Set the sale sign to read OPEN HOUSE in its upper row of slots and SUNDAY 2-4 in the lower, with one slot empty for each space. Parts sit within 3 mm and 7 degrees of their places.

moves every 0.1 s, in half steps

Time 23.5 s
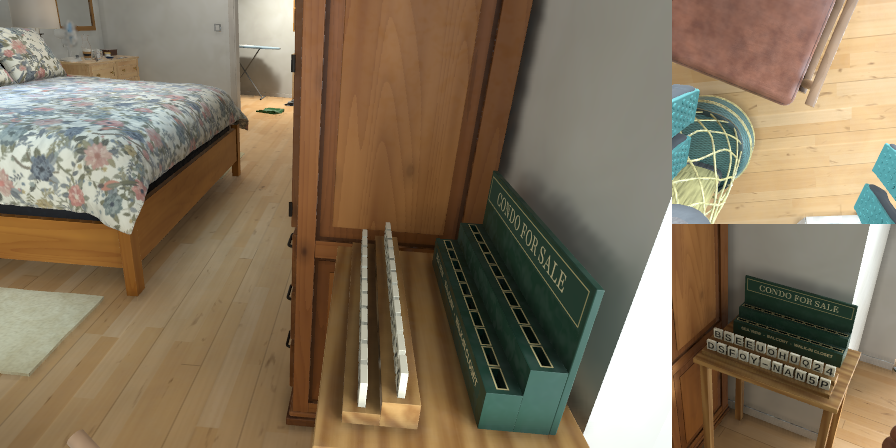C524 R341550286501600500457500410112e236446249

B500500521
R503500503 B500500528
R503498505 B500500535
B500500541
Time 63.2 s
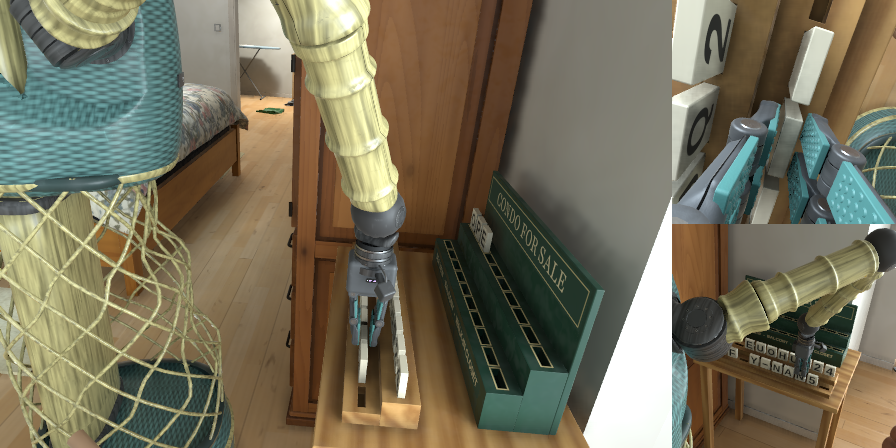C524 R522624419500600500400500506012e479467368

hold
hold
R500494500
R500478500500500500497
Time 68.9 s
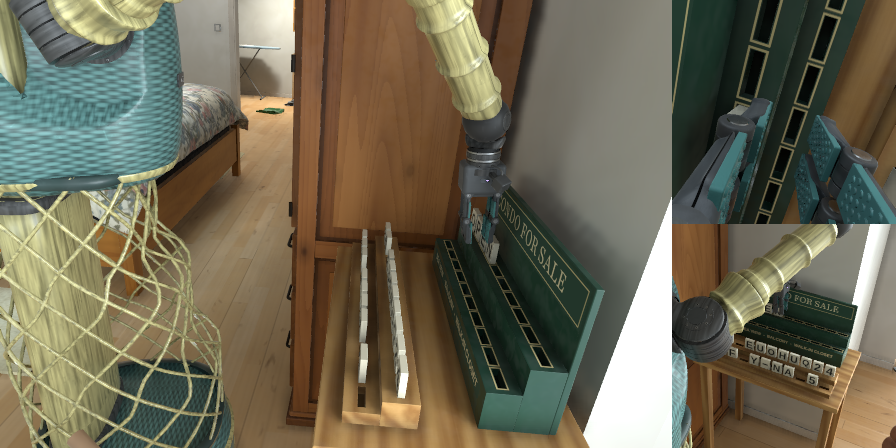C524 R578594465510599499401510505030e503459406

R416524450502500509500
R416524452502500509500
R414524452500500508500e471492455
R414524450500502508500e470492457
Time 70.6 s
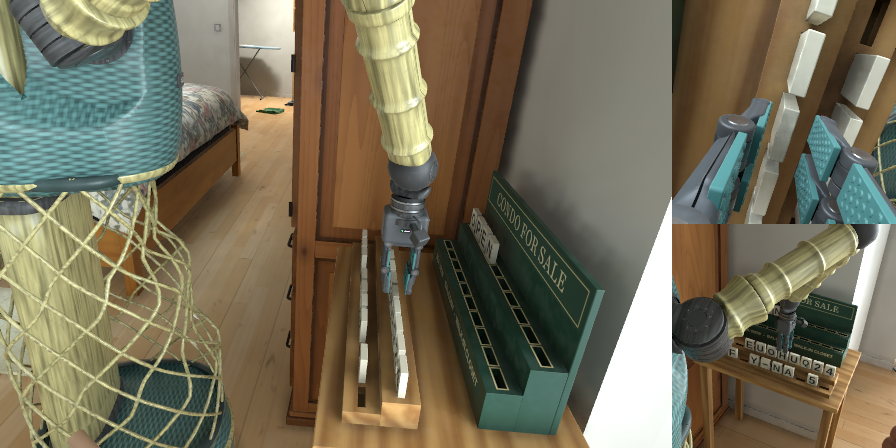C524 R538613445500600500400500506029e493460389

R500526500
hold
R498502501
hold
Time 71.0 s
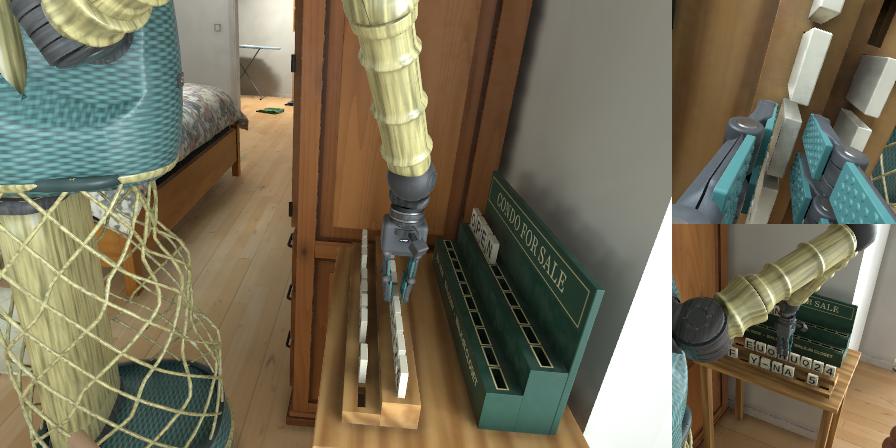C524 R538617445500600500400500506022e495462390

R500500500498500499487
hold
R499498502500500500500
hold
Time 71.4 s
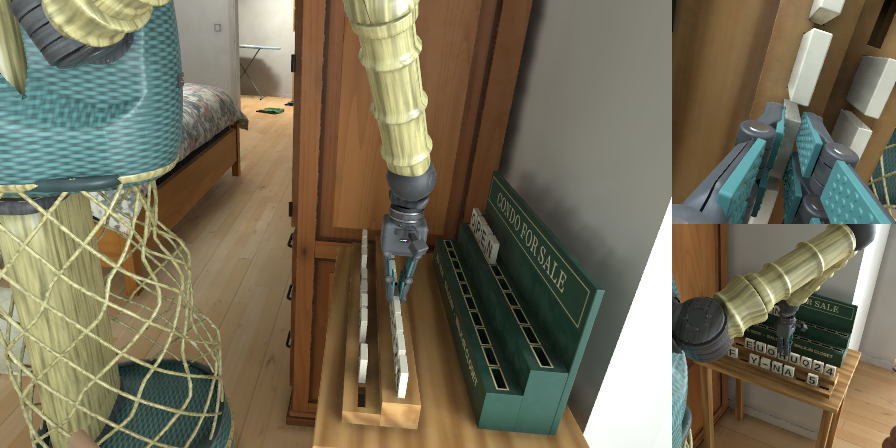C524 R538617445500600500400500506011e495462390

R500496500
R500482500500500500497
R501462502500500500505
R506442502
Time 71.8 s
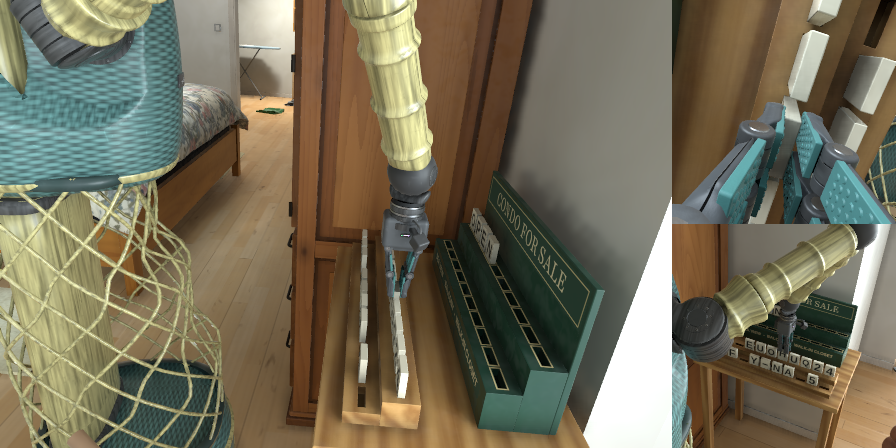C524 R539613445500600500400500506012e493460389

R516428500
R534426499501500498500e471466484
R550430499503500497500e476474487
R569446498504500495500
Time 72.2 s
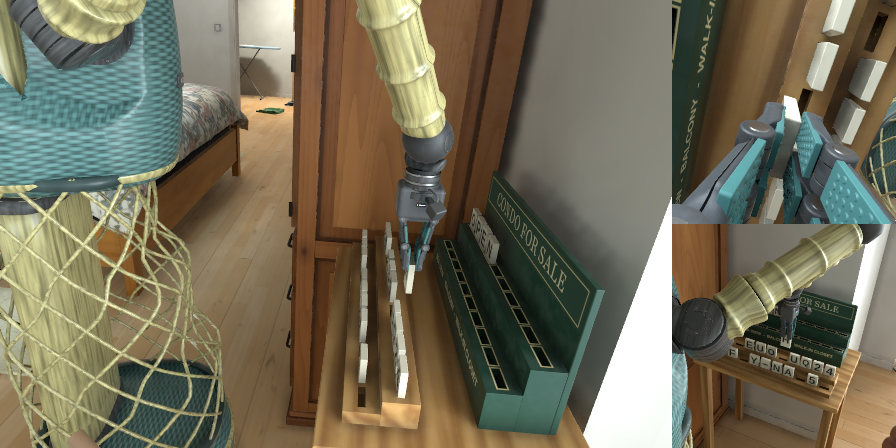C524 R546597445502600501400502506011e487453385

R586464495505500491500
R593478494505502491500
R594480497507502489500
R594488499505500489500
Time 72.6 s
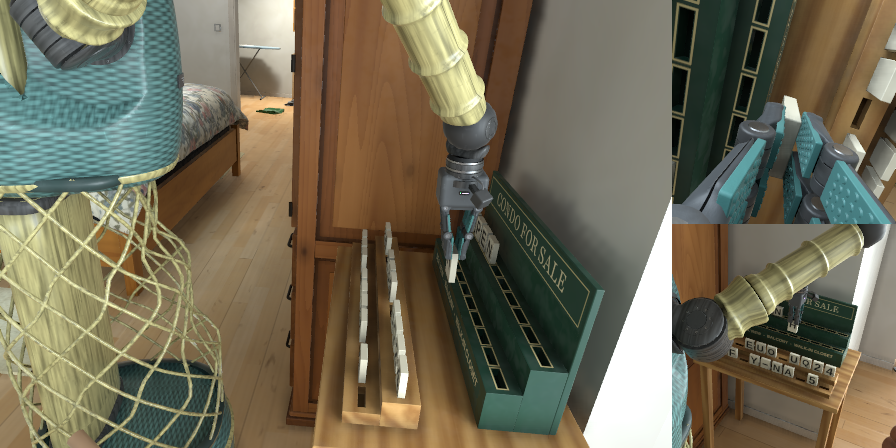C524 R565591443507600505400507507011e488457384

R592494498505500489500
R583502500e526530518
R572508501e529528524
R553510502501500496500e523524521
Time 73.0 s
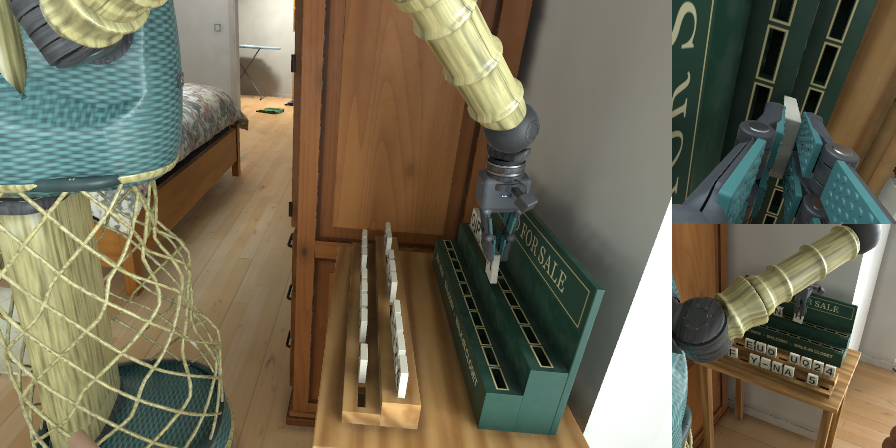C524 R584591443511599507401511507011e494464387

R537508502
R518502501
hold
hold
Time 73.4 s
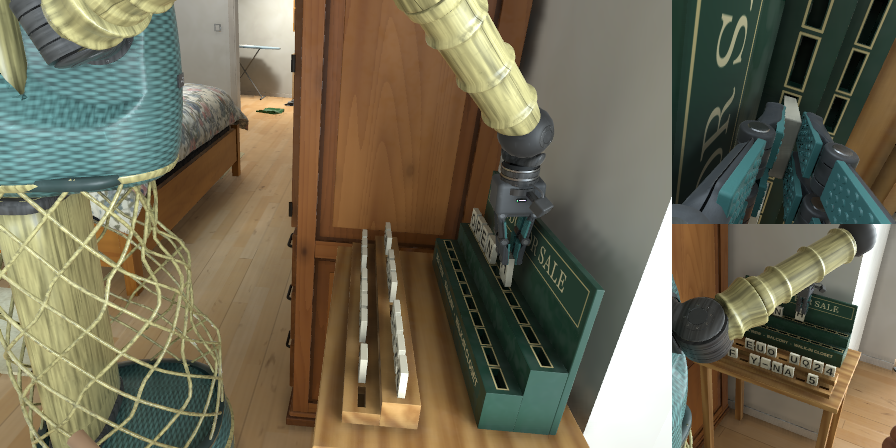C524 R589592443513599508401512507011e496467389

hold
hold
hold
R499502502
R499506504
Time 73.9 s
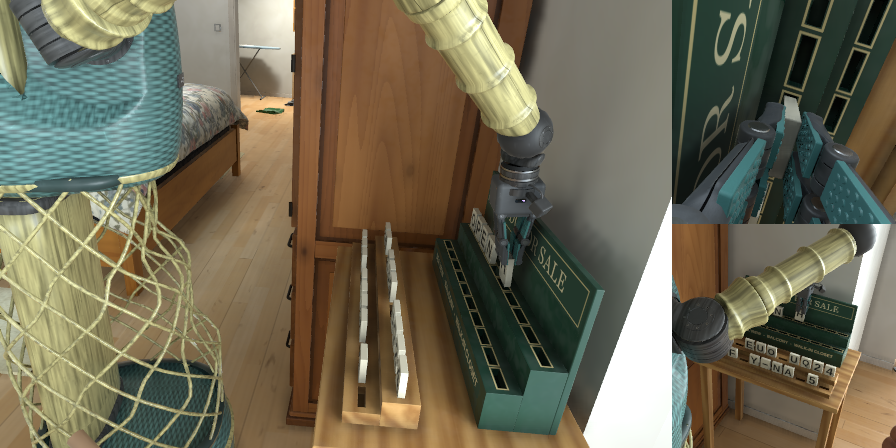C524 R589592443513599508401512507011e496467389

R501508504498500501500
R501508504
R499508502
R498508499
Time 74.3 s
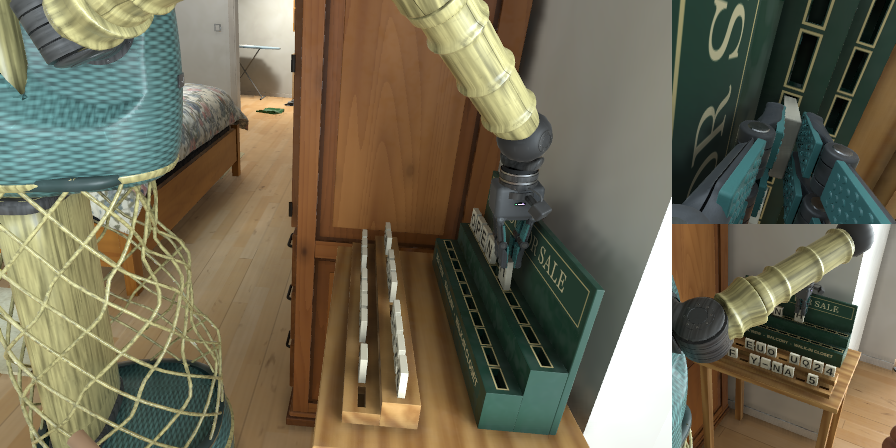C524 R589594443512599507401512507011e498468391

R499504498
R500504500498500499500
R501504502494500500500
R503506505490500499500
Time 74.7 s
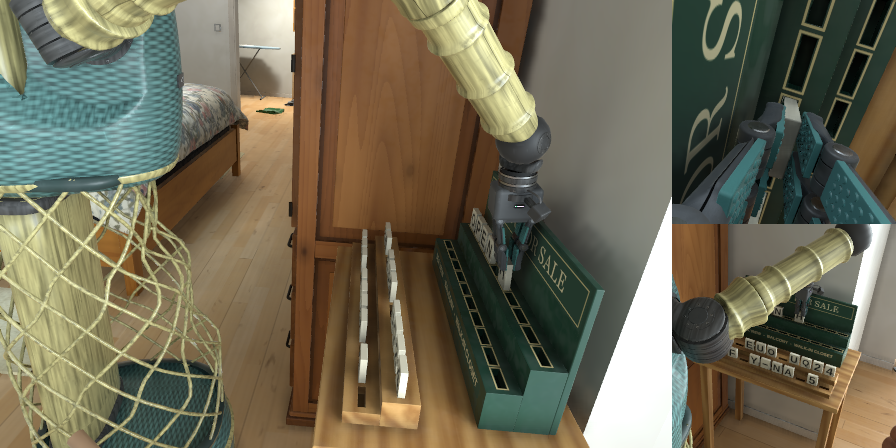C524 R589595444512599504401512506012e498468392

R502506507490500499500
R503508505492500500500
R503508503
R503508503496500499510
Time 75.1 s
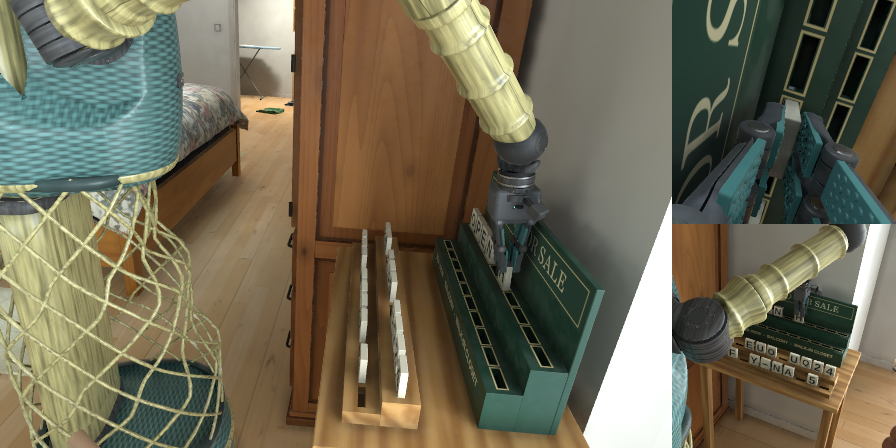C524 R590597444511599499401511506012e501467397

R501506502498500499508
R501504502
hold
hold
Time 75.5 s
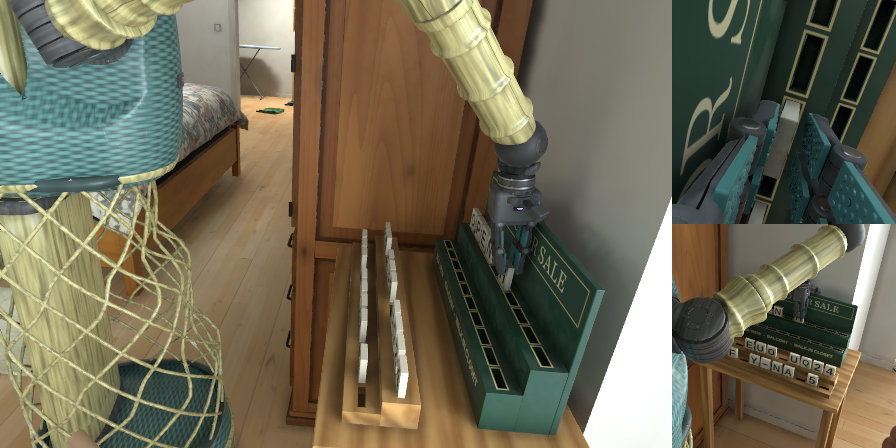C524 R590598445512599499401512506020e502468398

hold
hold
hold
R496480501
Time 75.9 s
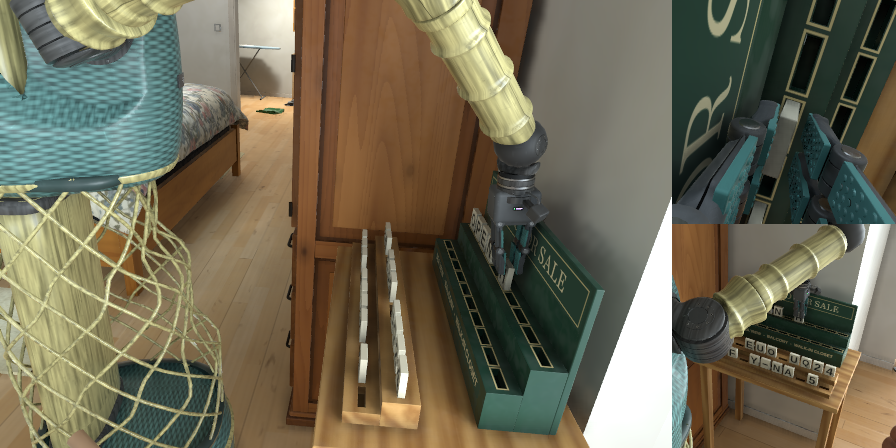C524 R590598445512599499401512506020e502468398

R491464502
R473464509
R448482517499500502510
R425504523499500504500e486468498
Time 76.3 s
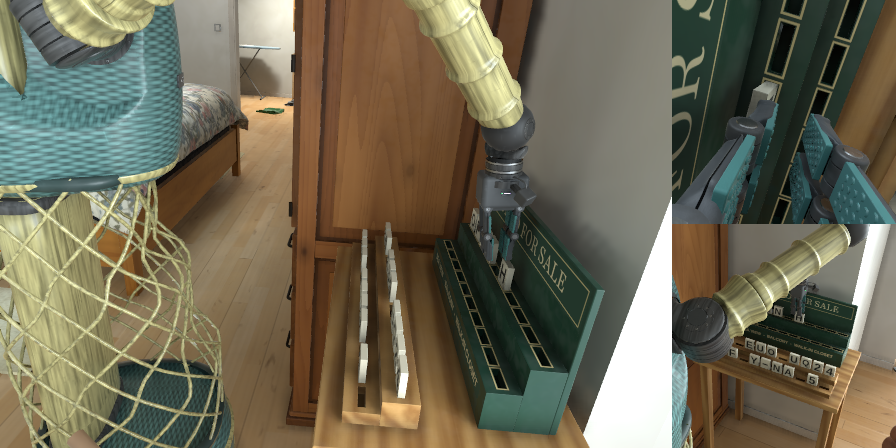C524 R582592447511599498401511506028e498461396

R408524527500500508500e491474502
R400530531501500511500e494484500
R400530531501500511500e496488501
R400530531501500511500e497490503
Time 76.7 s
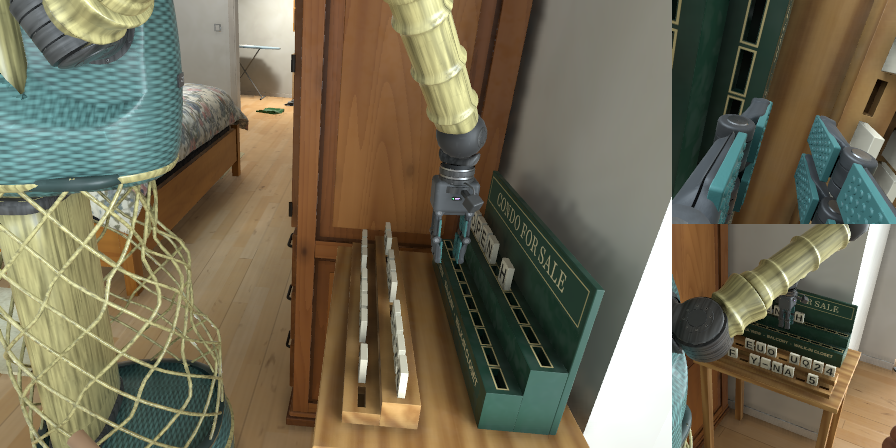C524 R560599453505600499400505506030e496457396

R403530529501500511500e500494506
R413534524e504496509
R429534516501500504500e506498514
R447530511e507502512
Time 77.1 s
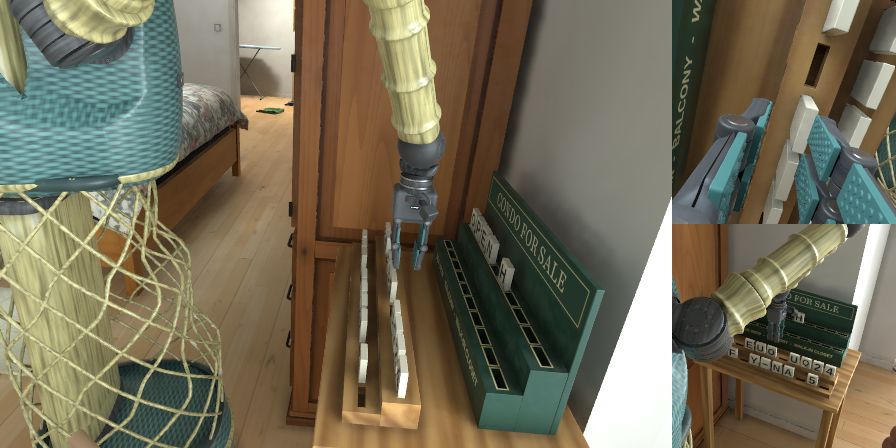C524 R543606458501600500400501506030e497455399

R464524505
R483514502
hold
hold
hold
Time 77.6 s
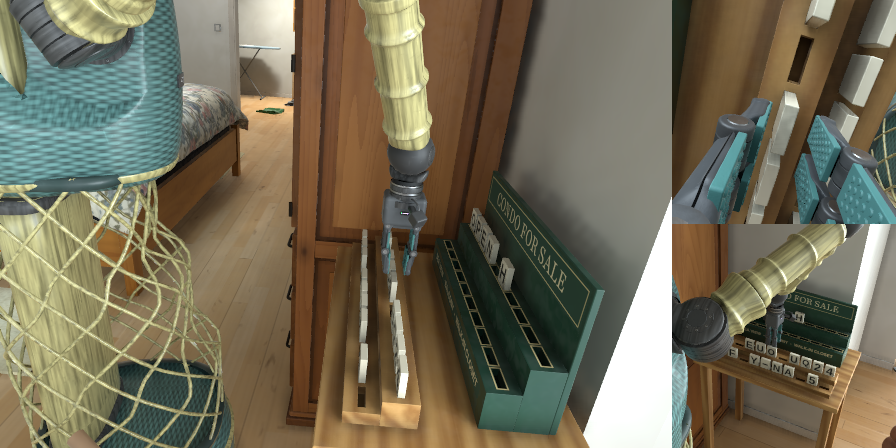C524 R539609458500600500400500506030e498456400

R498520501
R498540501500500500492
R500538500
R502524501
